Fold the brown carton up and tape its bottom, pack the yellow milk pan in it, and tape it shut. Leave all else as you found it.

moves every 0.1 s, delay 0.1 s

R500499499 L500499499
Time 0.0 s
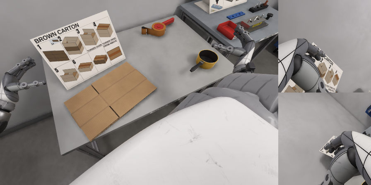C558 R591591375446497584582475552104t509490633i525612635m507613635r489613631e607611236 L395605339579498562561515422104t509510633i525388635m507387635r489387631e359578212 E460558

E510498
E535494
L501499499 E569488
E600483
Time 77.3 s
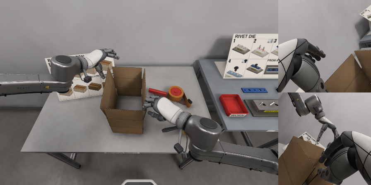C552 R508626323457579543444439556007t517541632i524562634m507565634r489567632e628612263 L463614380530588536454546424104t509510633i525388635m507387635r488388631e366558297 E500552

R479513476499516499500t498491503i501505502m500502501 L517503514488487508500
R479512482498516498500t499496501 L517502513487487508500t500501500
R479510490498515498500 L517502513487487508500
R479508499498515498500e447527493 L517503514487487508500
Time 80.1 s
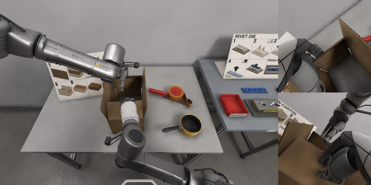C552 R484642335494585553490447584014t516536634i525565635m507567635r489567632e566644256 L479636372500598480501480402104t508516630i525377629m507378630r488380628e404542327 E500552

R501512502i500499500 L500517483503500500500t500504498i500501500m500500499r500496498
R501510501i500499500m500499500 L500517484503500500500t500504498m500501499r501497498
R501509501t499497501m500498499 L500516486503500500500t499508497i500499500m499498496r501494495
Rt499495501m500498499 L497517493506500500500t500504498i500501500m500502498r500497497
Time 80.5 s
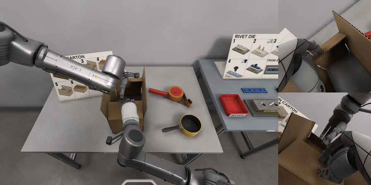C551 R484646337494585553490447584012t517539633i525566635m507568636r489567632e567644256 L480642367500599485501485401104t508521628i525373625m507372627r488375625e402548327 E500552

Rt499494502 L491518504510500500500t499506498i500498498m499500497r500495496
R505499491501496500500t499493502m500499500e514499500 L488518509511500501500t499505498i499498498m499499498
R512492475502490500500t498492502e535497493 L489518509508500500500t499506494i499493494m499494494r500494495
R519486464503485501500t499492502e550494488 L493519506504500500500t500507493i499491491m500490491r500492493
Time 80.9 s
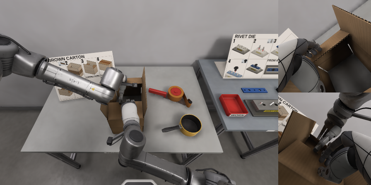C551 R485647336493585553489447584012t517538634i525566635m507566635r489567632e569644256 L477648368500600499501499400104t507528625i526370623m506370622r489370620e400556325 E500552

R522483461503482501500t500500501e556490488 L497521502t499508491i499488488m500487488r500490491
R526485467503481501500t500500499i500503500m500503500r500503500e561484492 L499523499501500500500t500508490i499489488m500488488r500491492
R529489476503481502500e567476498 L500524498t500507492i500493492m500492492r500495495
R532493486503481502500e571466502 L499521498500500500500t500506493r500498497
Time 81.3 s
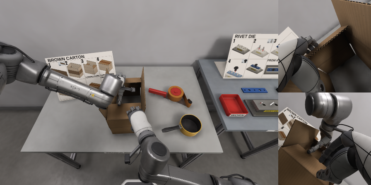C551 R493641322479582553470443577017t516533635i525566635m507566635r489567632e591640251 L475655370500600504501504400104t506537616i524355609m506356609r489357609e399562324 E500552

R535495493502481502500t499496500i500504500m500504500r500504500e572457503 Lt500507493i501501501m501500501
R538495497502480502500t500497500m500503500e569451501 Lt500506493i501503504m501500503r500503503
R538495498502480502500t499494500i500506500m500506500r500506500e562450495 Lt500506493i500505506m500501504r499504504
R537496499502480502500t500498500i500502500m500502500r500502500e551453489 L499508498t500506493i500506507m500503505r499505505
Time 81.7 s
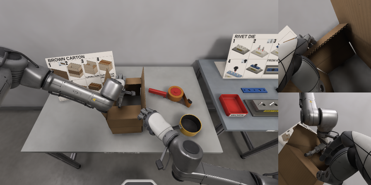C551 R506638318463580548452439564025t515530634i525571635m507571635r489572632e620623252 L475658371500600506501506400104t506539615i525351604m507351604r489353604e400566324 E500552

R535496501502480502500t499496500i500504500m500504500r500504500e538461483 Li500508507m500506507r499505505
R530498511501480502500t500498500i500502500m500502500r500502500e523474490 Li501508507m500507507r500505505
R522500526501481502500t499495500i500505500m500505500r500505500e509485508 Li501508508m500508507r500505504
R513501542501482501500t500498500i500502500m500502500r500502500e499493531 Li501508507m500508506
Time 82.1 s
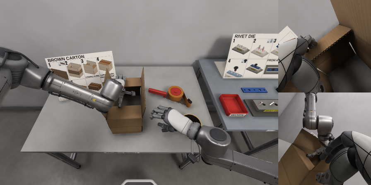C551 R520637319449577538438437546033t515526634i525575635m507575635r489576632e636607247 L475658371500600507501507400104t506540614i524354608m506352608r489356608e399566324 E500552

R506502554500482500500t499495500i500505500m500505500r500504500e491496550 Li501508507m500509507
R503502561499482500500t500498500i500502500m500502500r500502500e484497560 Li501508506
R502502562499483500500t499495500i500505500m500505500r500505500e479495563 Lm500509506
R501502562500483500500t500498500i500502500m500502500r500502500 Lm500510506r499500500
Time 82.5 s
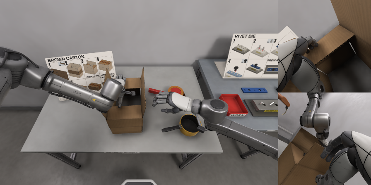C551 R523638336441577525429436530041t514522634i525579635m507579635r489580632e633605264 L475658371500600507501507400104t506540614i525356611m507354610r489359610e399566324 E500552

R501502561500483499500t499495500i500504500m500504500r500504500 Li501507505
R501502562500483499500t500498500i500501500m500501500r500502500 Lm500511507r500499500
R501502562500483499500t499495500i500505500m500505500r500505500 Lt500505494r500498499
R501501548500487499500t499493500i500507500m500507500r500507500 Li501508505m500512507
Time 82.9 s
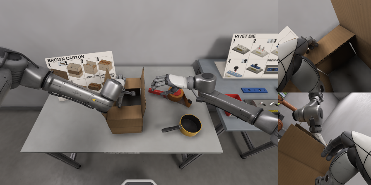C552 R524639365435576507424435508050t513518634i525584635m507584635r489584632e619602291 L475658371500600507501507400104t506540614i525357612m507354611r488359610e399566323 E500552

R500499523t498490500i500510500m500510500r500510500 Lr500499499
Rt498490500i500510500m500509500r500509499 Lm500513507
Rm500506500
Ri500503500 Li500506504m499513507
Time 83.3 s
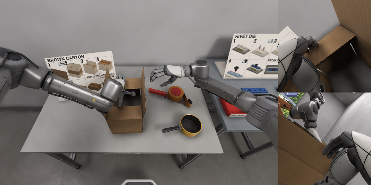C552 R524640377435576499424435499066t512510634i525592635m507592636r489593632e607599304 L475658370500600507501507400104t506540614i525358612m507355611r488357609e400566322 E500552

Rr500501500
hold
R498501500 Li500505503m499514507
R498501500 Li500504503m499514508
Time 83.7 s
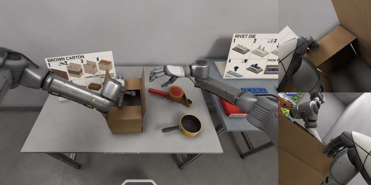C552 R524640377436576499424436500076t511505634i525597635m507596635r488597631e607599304 L475658370500600507501507400104t506540614i525359613m507356611r488357609e399566323 E500552

Lt500504495
hold
Li500503502m499514508
R497499499
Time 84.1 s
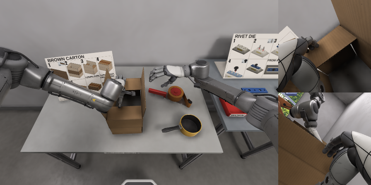C552 R524640377436576499424436500076t511505634i525597635m507596635r488597631e607599304 L475658370500600507501507400104t506540614i525360613m507356612r488357609e399566323 E500552

R488498499500499500500 L498509496i500502502m499515508
R478497500500498500500 L498511496
R473498500 Li500501501
R473499499
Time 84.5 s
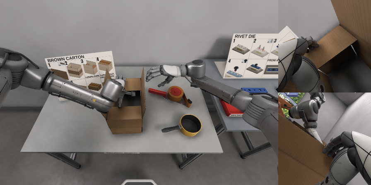C552 R518639377435576498424435498076t511505634i525597635m507596635r488597631e604599306 L475659371500600507501507400104t506540614i525359614m506356612r488357609e399566323 E500552

R474501499
R474504499m500501500 Li500500499m500515508
R474508499 Li500499499
R475513499i500502500 Li500498498
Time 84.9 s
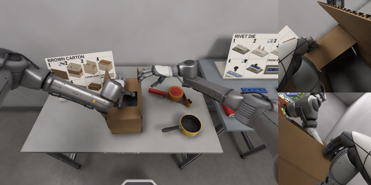C551 R508640377435576498424435498075t511505634i525595635m507596635r488597631e599601309 L475659370499600507501507400104t506540614i525360613m504359613r488357609e399567323 E500552

R477517499i500502500 Li500498499m502510506
R480521498 Lm503504503
R484524498 Lm503500501
R489527498 Lm503498500
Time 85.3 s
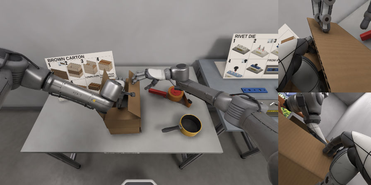C552 R500647377434576498424434498078t511505634i525598635m507599635r488597631e592604309 L475660370500600505501505400104t506540614i525358612m505368617r488357609e400567323 E500552

R494528499i500499500m500496500 Lm502496499
R497528499m500493500 Lm502494498
R498521498m500490501 Lm500493498
R499512498500500497500i500495501m500488501 Li503499499m498492497
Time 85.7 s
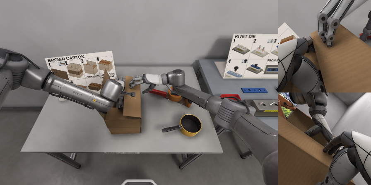C551 R498656377434575498425434498082t511505634i525601635m507604635r488597631e584608309 L475661370500600504502504400104t506540614i523359613m509365616r488357609e400567323 E500552

Ri500494501m500487501 Lm498491497
Ri500494501m500487500 Li504498498m498491496
Rm500488500 Lm498491496
Rm500489499 Lm497492496
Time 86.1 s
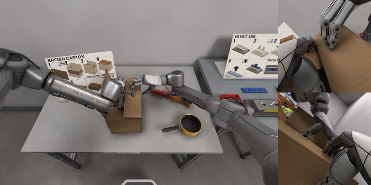C552 R497657377435576498424435498077t511505634i525597635m506598636r488597631e583609309 L475661369500600504502504400104t506540614i524358612m508360614r488357609e400567323 E500552

Ri500497500m500490499 Lm498493497
Rm500490499 L499493501i502499499
Rm500490499 L499475501m498495498e497479503
L498459500501502500500t500500499i500503504m500503504r500503503e492468502
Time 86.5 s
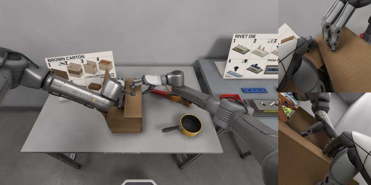C552 R497657377435576498424435498075t511505634i525595635m506596636r488597631e583609309 L475658369500600504501504400104t506540614i526357611m506354611r488357609e400566323 E500552

Ri501499500 L494450497503504500500t500495503i499507507m501510508r500507507e483462497
L490447495504506500500t501492507i498510510m501514511r500510509e478464492
Ri500500501m500492499 L487447495505508500500t501490509i499511510m500513510r500511509e475464488
L486451495506509499500t501488509i499511509m500512509r500511509e472468484
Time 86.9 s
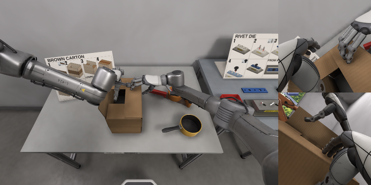C552 R497657377435576498424435498074t511505634i525595635m507596635r488597631e584609309 L472637368501600509495509400104t506534619i525365619m506365620r488365617e393552321 E500552

Ri500501500 L486459494507510498500t501489506i500512508m500511508r500511508e471477480
L485470494509511497500t501490504i500512508m500511508r500511508e469487477
Rm500493500 L485481494510513496500i500511507m500511507r500511507
L485488493510515495500t501496501i500511506m500511506r500511505
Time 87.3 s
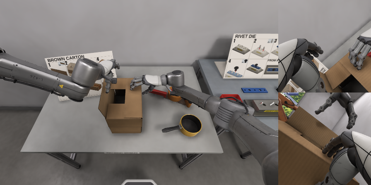C552 R497657377435576498424435498075t511505634i525596635m507596635r488597631e584609309 L466622367506598520481521404104t508519629i525379630m506379631r488379627e381541313 E500552

L484491493511515494500t500496501i500511504m500511503r500511503
Rm499493500 L484492493511515494500t501493504i500511502m500511501r500511501
L484492493511515494500t501493504i500509501m500511500r500510501
Ri500501500 L485492493511515493500t501492503i500508500m500511500r500510500
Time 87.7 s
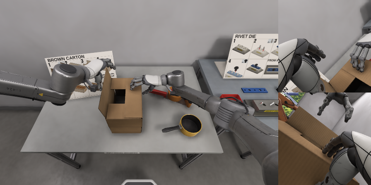C552 R498657377435576498424435498075t511505634i525596635m506596635r488597631e584609309 L461617365518593533463537415104t508513631i525394635m506393635r488393631e368544300 E500552

Rm500494500 L486493493510515494500t501491502i500509500m500511501r500510500
L486495493509515495500t502490501i500510500m500511501r500510500
L489497493507515495500t501491500i500511500m500511500r500510500
L490501493505514496500t501491500i500511500m500511500r500511500
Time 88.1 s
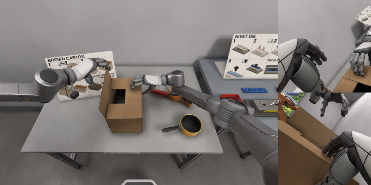C552 R498657377435576498424435498076t511505634i525597635m506596635r488597631e584609309 L456613362533585540449552431079t510502634i525405635m506407636r488406631e357551285 E500552

L491503494504513497500t502491500i500511500m500511500r500511500
Rm500495500 L490504495503512498500t502490500i500511500m500511500r500511500
L488505495503512499500t502489500i500511500m500507500r500511500e510575465
L488507494503514498500t502489500i500505500m500505500r500505500
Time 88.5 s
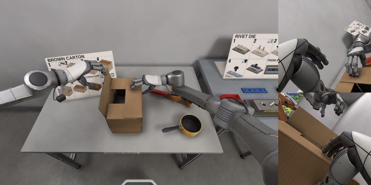C552 R498657377435576498424435498076t511505634i525597635m507596635r488597631e584609309 L452614360543582538439557445054t512490634i525420635m506421636r488420631e354574270 E500552

L489509493502516498500t502489500i500505500m500504500r500504500
L491511492501518499500t502489500
L492513491500519500500t500496499i500504499m500502499
Rm500495500 L493514491499519501500t501482496i499511497m500506498
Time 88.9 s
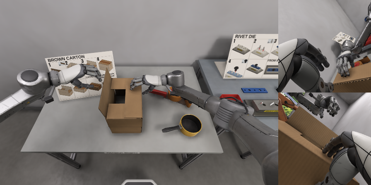C552 R498657377435576498424435498076t511505634i525597635m506596635r488597631e584609309 L448617357551580530430560460037t514478634i525426635m506426636r488425631e360594261 E500552

Ri500499500 L493514491499519501500t500499500i501500500m501500500
L495515491499519501500t500499501i500497501m500499501
L498515492499518502500t500494499i500501500m500501500
L503515494499515502500t500502501i500498501m500499500
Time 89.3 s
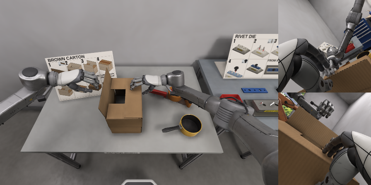C552 R498657377435576498424435498076t511505634i525597635m507596635r488597631e584609309 L445624352557581513421559483029t515472634i525428635m507427635r488426631e363598265 E500552

Rm500496501 L510514496499512501500t500502501
L517514497499510501500
L522513498499508501500
L525508499
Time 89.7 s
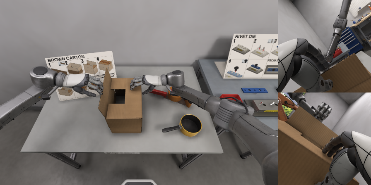C552 R498657377435576498424435498076t511505634i525597635m507597636r488597631e584609309 L449630350558582503418558497030t515472634i525427636m507426635r488426631e367600272 E500552

L527502499500502500500
Ri499499500m499495500 L528499499
L528498499500500502500
L529502499500500505500
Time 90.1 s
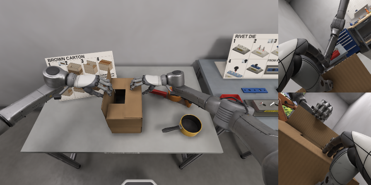C552 R498657377435576498424435498076t511505634i525597635m506596635r488597631e584609309 L460632350557582500418557499032t514474634i525427636m507426635r488426631e372602277 E500552

R501503499i500499500 L529507499500500508500e511499517
L528512500500500512500t500497500e510495521
L527515499500500515500
Rt500502499m500497500 L524518499500500517500
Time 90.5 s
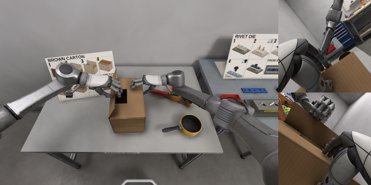C551 R498657377435576498424435498076t511504634i524596635m506596635r488597631e584609309 L471635351545589500411545499030t515472634i525427636m507426635r488426631e375600285 E500552

L520520499500500518500
Rm500498501 L517521499500500518500
Rt500502500i501500500 L514522498500500518500
Rt500502501 L511524498500500519500
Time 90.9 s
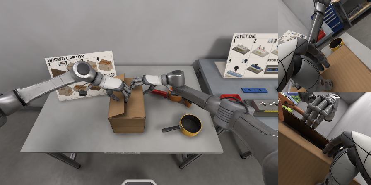C552 R498657377435576498424435498076t511505633i524596635m506596635r488597631e584609309 L477641351523597500403523499029t515471634i525427636m507426635r488426631e379592296 E500552

L509523498500500517500
Rt500500501 L505515498500500510500
Rm500496500 Lt500499499
Ri500499501
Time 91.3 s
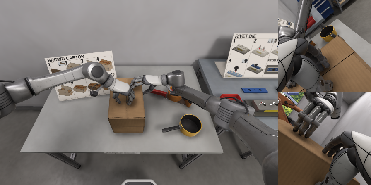C552 R498657377435576498424435498076t511505634i525597635m506597636r488597631e584609309 L479649351500600500400500499031t515473635i525427636m507426635r488426631e385585306 E500552

hold
R504499499t500506500i499494500m500497500r500497500
R519489500500501499500t500506500m500498500r500494500 Lt500497500i500499500
R533480502500504498500t500505500
